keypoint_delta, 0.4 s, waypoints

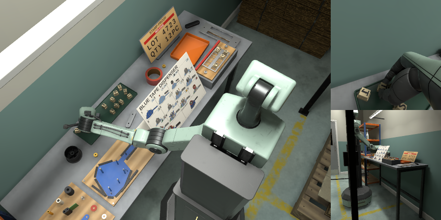R -468 1414 733, -24 97 -2, -8 0 100, 3, tips 20 41 149, 21 73 150, 8 53 88, -13 48 78. Base. Camera 2296, -2 87 50, 100 2 0

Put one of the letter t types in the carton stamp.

R502478499500500503500500494t502512496i502488496m500500493r500500494 B500500500
